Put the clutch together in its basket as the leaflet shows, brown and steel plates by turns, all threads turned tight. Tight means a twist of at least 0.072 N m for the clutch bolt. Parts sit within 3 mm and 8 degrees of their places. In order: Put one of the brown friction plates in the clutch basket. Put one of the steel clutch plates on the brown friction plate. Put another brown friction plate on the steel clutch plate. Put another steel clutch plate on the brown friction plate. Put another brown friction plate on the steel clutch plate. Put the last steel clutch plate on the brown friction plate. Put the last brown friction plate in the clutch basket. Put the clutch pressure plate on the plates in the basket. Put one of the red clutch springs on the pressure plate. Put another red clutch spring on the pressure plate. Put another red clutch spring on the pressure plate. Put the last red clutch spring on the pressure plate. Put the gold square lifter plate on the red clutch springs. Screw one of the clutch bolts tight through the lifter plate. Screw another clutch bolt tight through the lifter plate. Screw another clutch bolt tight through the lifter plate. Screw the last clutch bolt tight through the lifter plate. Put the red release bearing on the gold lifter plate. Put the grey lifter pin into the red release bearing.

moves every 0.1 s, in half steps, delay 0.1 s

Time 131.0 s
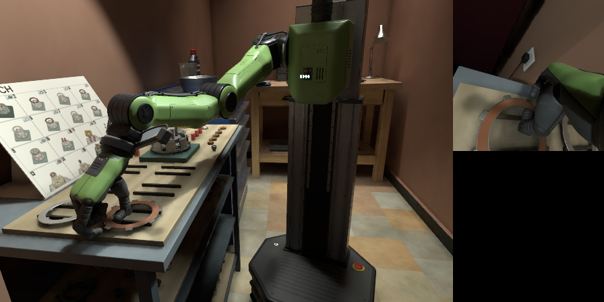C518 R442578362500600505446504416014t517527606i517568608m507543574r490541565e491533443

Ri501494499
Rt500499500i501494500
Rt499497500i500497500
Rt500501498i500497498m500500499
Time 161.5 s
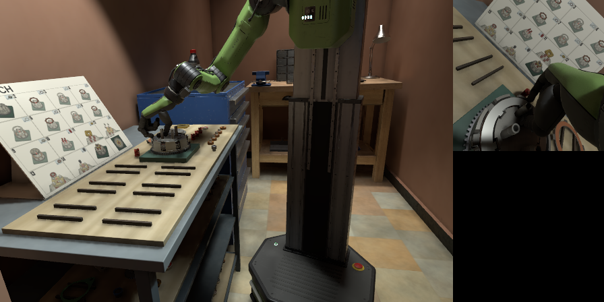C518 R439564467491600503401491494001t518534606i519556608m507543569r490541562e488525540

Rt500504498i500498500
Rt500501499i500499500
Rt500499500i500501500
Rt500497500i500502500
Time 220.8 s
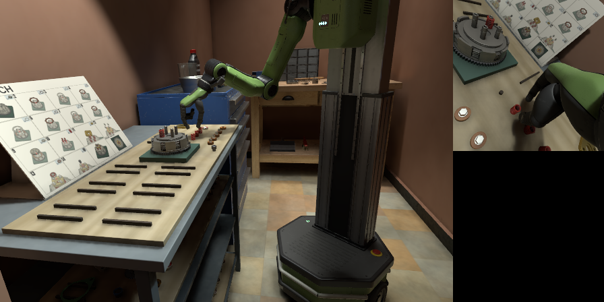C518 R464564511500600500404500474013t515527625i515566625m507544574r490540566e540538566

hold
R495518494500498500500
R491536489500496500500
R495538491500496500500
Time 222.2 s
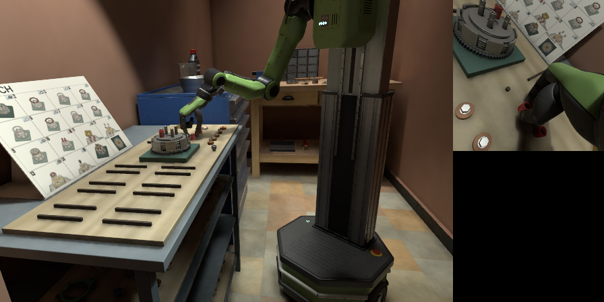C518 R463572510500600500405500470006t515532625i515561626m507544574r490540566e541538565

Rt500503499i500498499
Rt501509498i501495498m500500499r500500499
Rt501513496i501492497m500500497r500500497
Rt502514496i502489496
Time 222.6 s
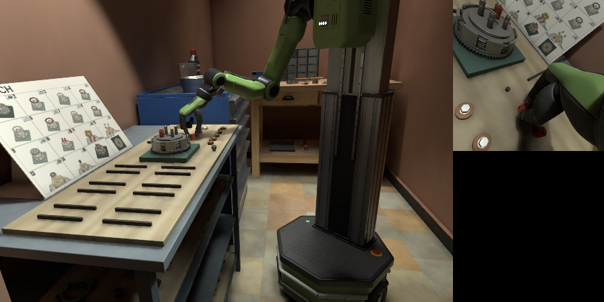C518 R463572510500600500405500470004t515532625i516559625m506544574r490540566e541538565

Rm500500497r500500497
Rm500500497r500500497
Rm500500497r500500497
R500488497m500500497r500500497
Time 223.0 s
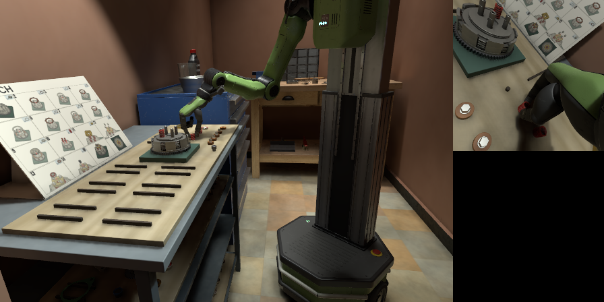C518 R463572510500600500405500470003t515533624i516559625m507544570r490540562e541538565

R499472496
R493450482m500500497r500501497
R486430465500496500500
R479418450500492500500m500500497
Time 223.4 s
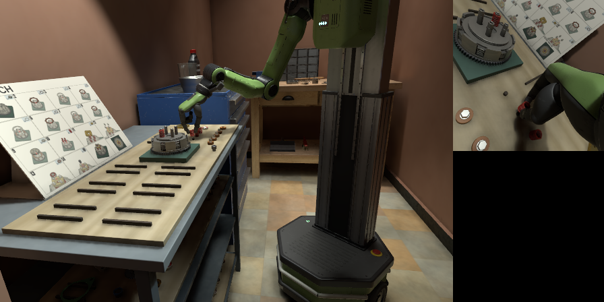C518 R463566508500600500405500470003t515534624i516559625m507544567r490540559e539538563

R475414443500488500500m500500497r500501499
R472424432500486500500
R466444419500482500500
R462468409500480500500m500501499r499501499
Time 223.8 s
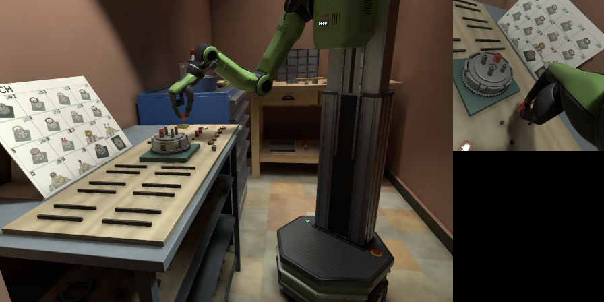C518 R457549496499600500407499463003t515534624i516559625m507544563r490542557e530531549

R460488403500480500500
R466504416500482500500
R478518443500488500500
R488520471498494501500
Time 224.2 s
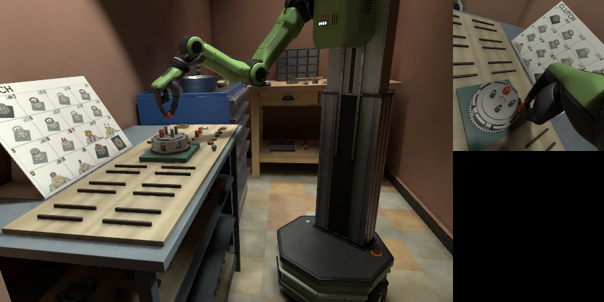C518 R449545477500600501414501450004t515534624i516559625m507545562r489543556e523520534

hold
R499502498
hold
hold
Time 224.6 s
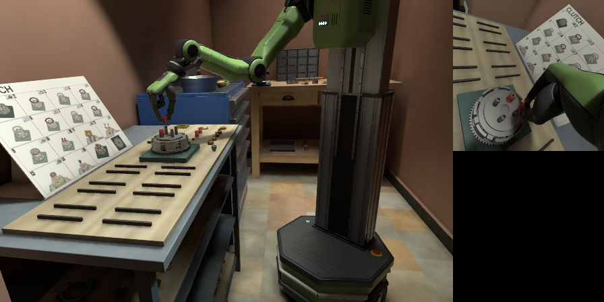C518 R447547473500600500415500447004t515534624i516559625m507545562r489543556e522518531

R499514498
R496526498501498502500
R496532498
R497530500
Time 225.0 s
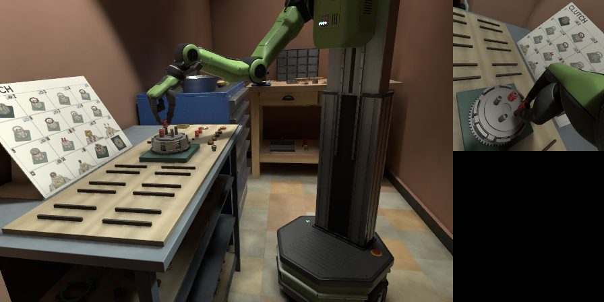C518 R447551473499600501416500446004t515534624i516559625m507545562r489543556e523518531

R499526498
R499518498
R497510500
hold
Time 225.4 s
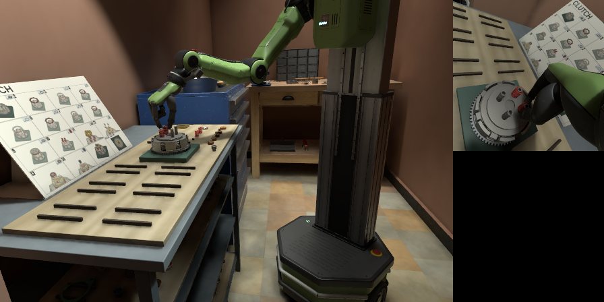C518 R447555473499600501416500446004t515533625i516558625m507545562r489543556e523519532

hold
hold
Rt501507498i500495499
Rt500501500i500501500
Rt500499500i500502500
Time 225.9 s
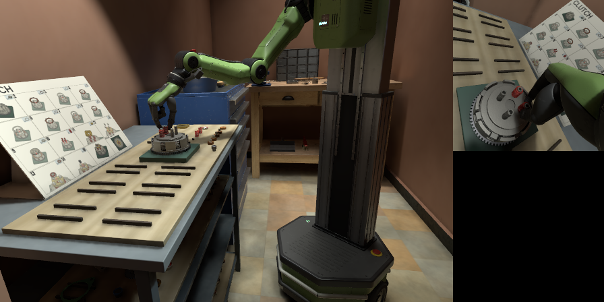C518 R447556473499600501416500446004t515532625i516558625m507545562r489543556e523519532

Rt500498500i500503500
Rt500497500i499504500
Rt501496499i500504500m500500502r500499502
Ri500504500m500497504r500499505
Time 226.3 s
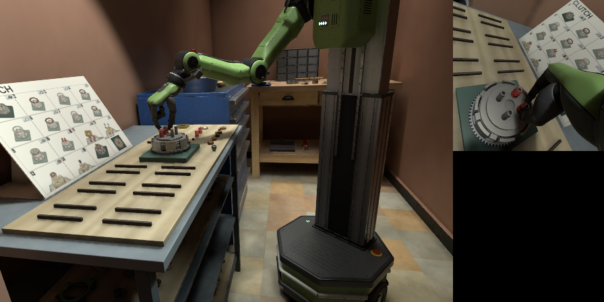C518 R446556473499600501416500446009t514529625i516562625m507545562r489543556e523519532

Rt500499499m500500505r500499506
Ri499502500m500499507r501499506
Rm499500506r501499505
Rm499500505
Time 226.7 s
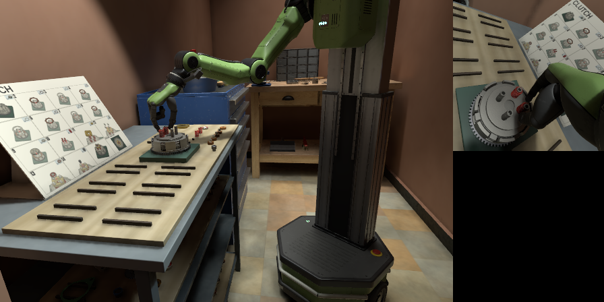C518 R446556473499600500416500446013t515527624i516566625m507544568r490541562e523519532

hold
R502490499m500500502r500500501
R502474499
R500464500500502500500m500500501
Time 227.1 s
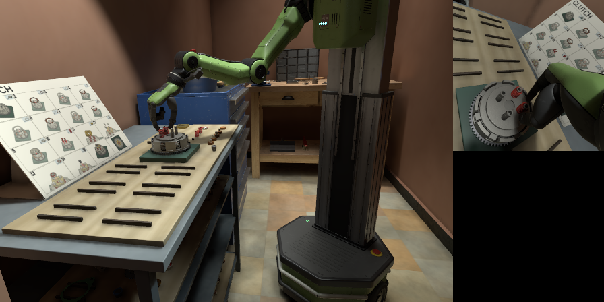C518 R446555473499600501416500446013t515527624i515567625m506543573r490540565e523519532

R500464500
R500474500
R500486500
hold
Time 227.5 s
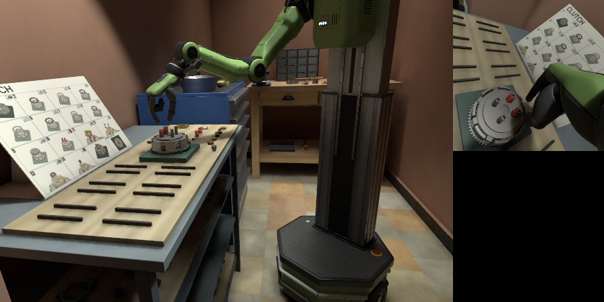C518 R446548473499600500415500447013t515527624i515567625m506543574r490540566e522517531

hold
hold
R511502525500506500500
R522502554500512500500
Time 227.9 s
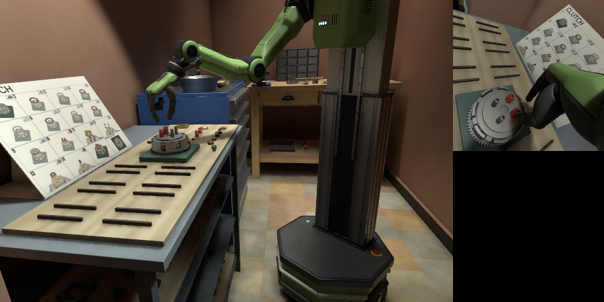C518 R447547473499600500415500447013t515527624i515567625m506543574r490540566e522517531

R532504581500518500500
R538504594500522500500
R540512600500524500500
R539520598502524499500
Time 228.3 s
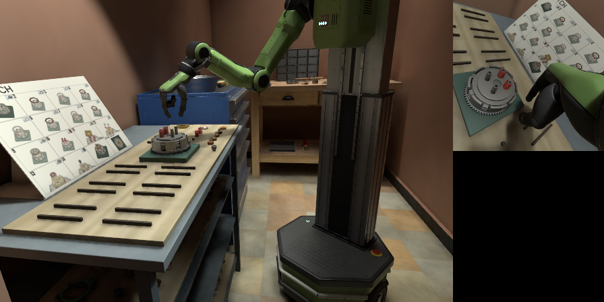C518 R454548491499600500408499460013t515527624i515567625m506543574r490540566e527527543

R539528598502526499500
R537532597502526499500
R536538595502526499500
R532542588500524500500
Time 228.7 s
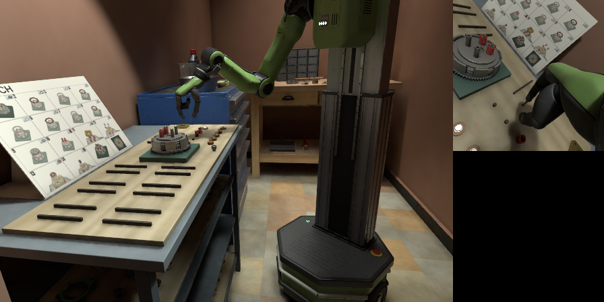C518 R462555512499600500402499478013t515527624i515567625m506543574r490540566e535535562

R522544560500516500500
R512540529
R503526510
R500510503
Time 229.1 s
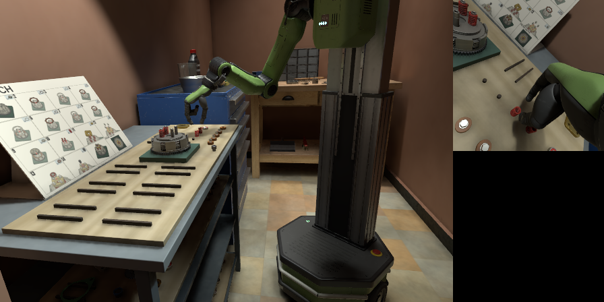C518 R467563523500600500401500487013t515527624i515567625m506543574r490540566e541538576

hold
hold
R497518497500498500500
R494536492500494500500
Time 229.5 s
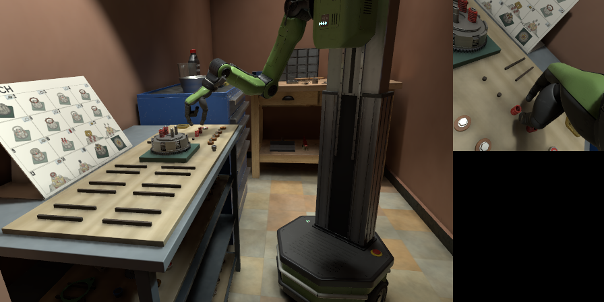C518 R467564523499600500401499487013t515527624i515567625m506543574r490540566e542538577

R495540494500494500500
R499530498500496500500
R500516500
hold
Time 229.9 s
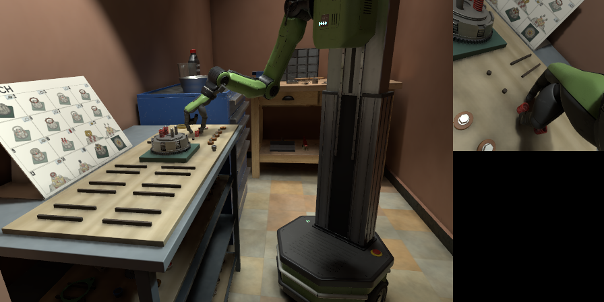C518 R466572522500600500401500484013t515527624i515567625m506543574r490540566e543539576

hold
Rt500502500i500497500
Rt500503500i500496500
Ri500496500
Rt500503500i500496500
Ri500496500
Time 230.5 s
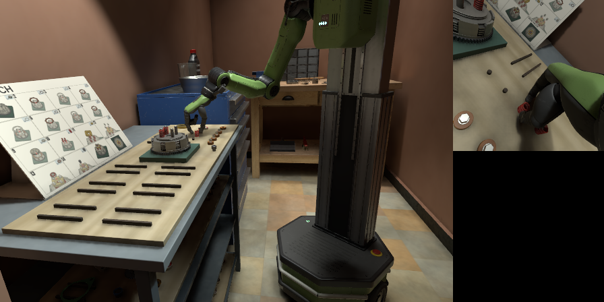C518 R466572522500600500401500484009t515530624i515563625m506543574r490540566e543539576

Rt500503500i500496500
Ri501496500
Rt500499500i500499500
Rt501504499i501495498m500500499r500500499
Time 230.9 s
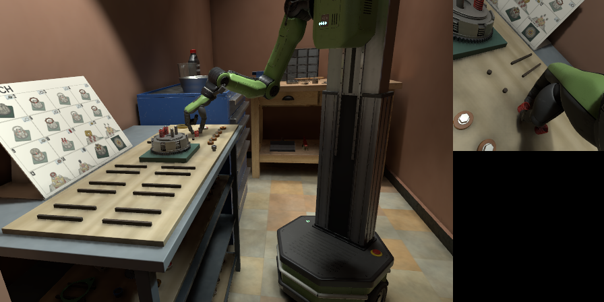C518 R466572522500600500401500484005t515531624i516560626m506543574r490540566e543539576

Rt501509498i501491497m500500497r500500497
Rt501511497i501490497
Rm500500497r500500497
R502496499t501511497i502490497m500500497r500500497
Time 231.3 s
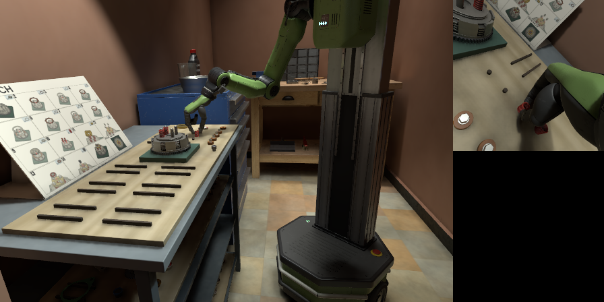C518 R466572522500600500401500484004t515532624i516558625m506544572r490541563e543539576

R500484497m500500497
R498468488m500500497r500500497
R494452468500494500500
R490442445500486500500m500500497r500501497
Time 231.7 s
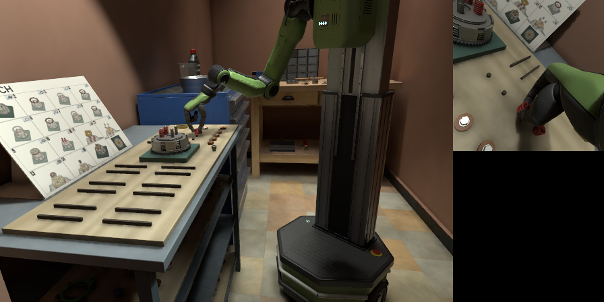C518 R466568521500600500401500484004t515533624i516558625m506544568r490541560e542538575

R486438428500482500500
R485438421500480500500m500500497r500501498
R487438419500478500500
R487442419500478500500
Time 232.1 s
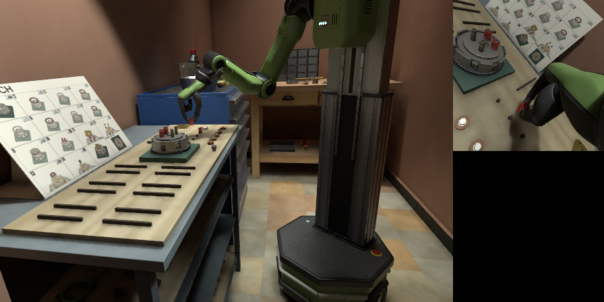C518 R463555507499600500404499472004t515533624i516558625m506544565r490542557e536536561

R484452414500476500500m500501498r499501499
R482466408500474500500
R483482402500474500500
R481494401499476498500
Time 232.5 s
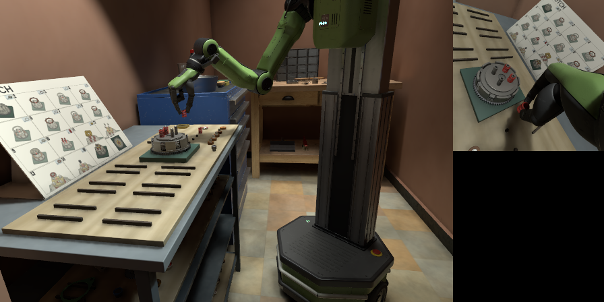C518 R459545489500600500411500455004t515533624i516558625m506545563r489543556e530529544

R483500402497478500500
R485504408498480501500
R490512432498486501500
R493520461498492501500
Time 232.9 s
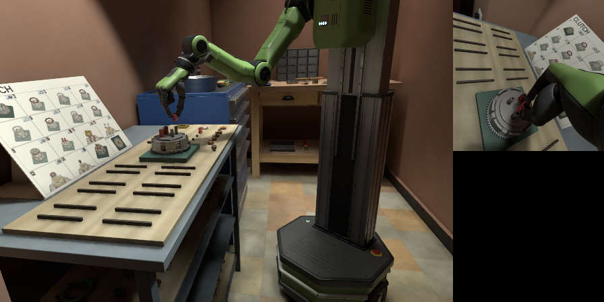C518 R455545468500600500420500440004t515533624i516558625m506545562r489543556e526519529

R497516484
hold
hold
R497514500
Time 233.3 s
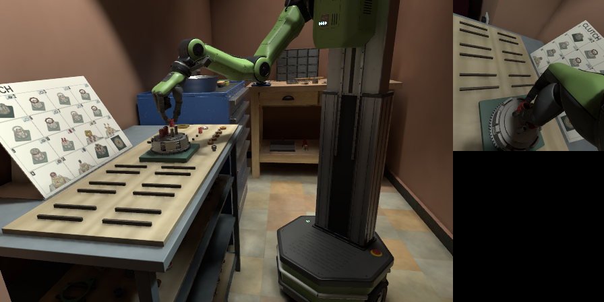C518 R454547463500600500422500437004t515533624i516558625m506545562r489543556e526517526

R493526498
R494532500
R497530500
R497524500
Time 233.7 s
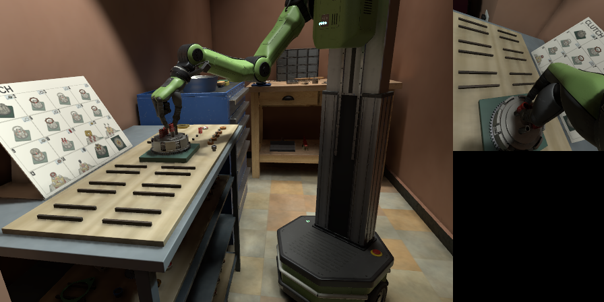C518 R453552463500600500422500438004t515532624i517558625m506545562r489543556e526517526

R499516498
R497510500
hold
hold
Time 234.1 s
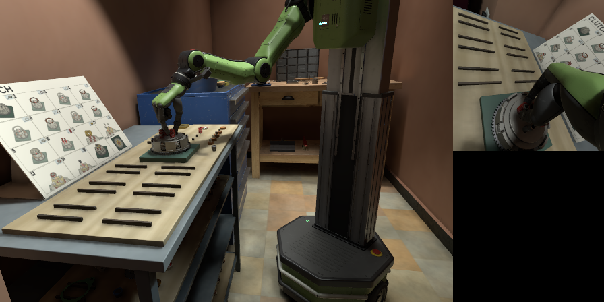C518 R453556463500600500422500438005t515532624i517557625m506545562r489543556e526518526

Rt503512497i501492497
Rt502509498i500494498
Rt500503499i500498499
Rt499500500i500501500
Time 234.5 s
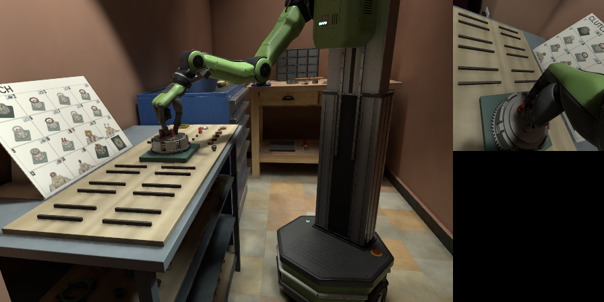C518 R453556463500600500422500438005t516531624i516557625m506545562r489543556e526518526

Rt499498500i500502500
Rt500497500i500504500
R500500500t500496499i500505500
Ri499506500m500499505r500498504
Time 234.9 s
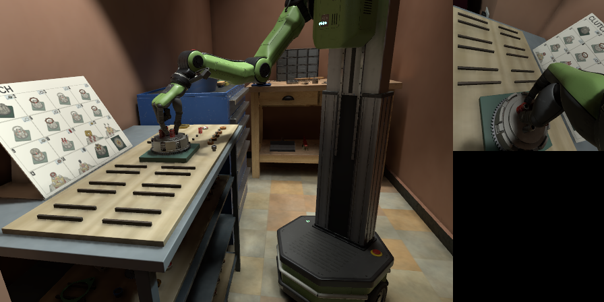C518 R453556463500600500422500438010t515528624i516560625m506545562r489543556e526518526

Rt500499500m500499504r500499505
Rt500501500i499503500m500499507r500500506
Rm500500504r501499506
R500498500t500501500m500500503
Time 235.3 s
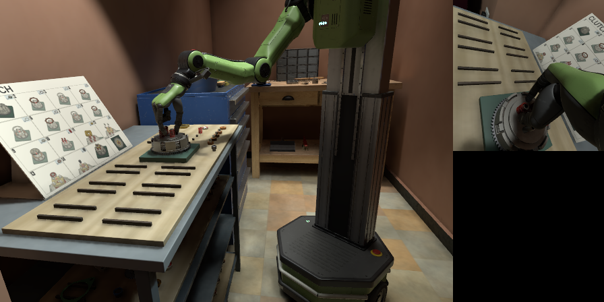C518 R453556463499600500422500438013t515526624i515566625m506543568r489542562e526518526

R500482500m500500502r500499503
R500466500m500500502
R500462500m500500502r500500501
R500468500m500500502
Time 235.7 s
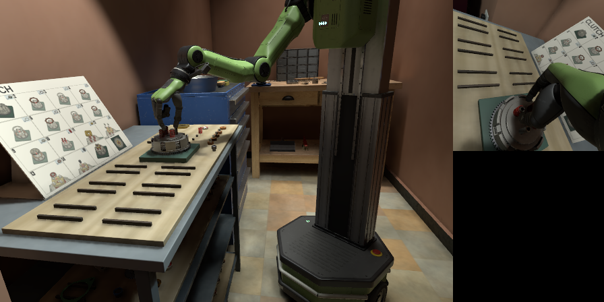C518 R453550463499600500422499438013t515527624i515566625m507543571r490540566e525517526

R500482500m500500502
Rm500500502
hold
hold
R506500526500506500500
